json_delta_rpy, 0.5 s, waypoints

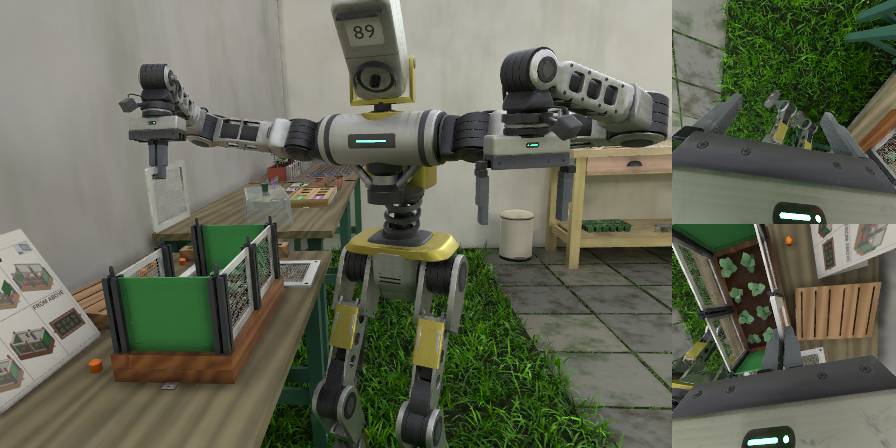R 390 -385 344, 20 8 -98, 37 -93 0, 4. L 350 361 292, 0 0 -100, 50 -87 0, 110. Base. Camera 1095 456 457, -85 -48 -23, -48 87 -5

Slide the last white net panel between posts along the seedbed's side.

{"right": {"position": {"x": -4.7, "y": 16.9, "z": -4.4}, "rotation": {"roll": 0.1, "pitch": 0.0, "yaw": 0.4}, "grip": 0.00}, "left": {"position": {"x": -0.2, "y": 0.2, "z": 0.0}, "rotation": {"roll": 0.1, "pitch": 0.0, "yaw": 0.5}}, "base": {"forward": -0.1, "left": 0.0, "turn_left": 0.0}}
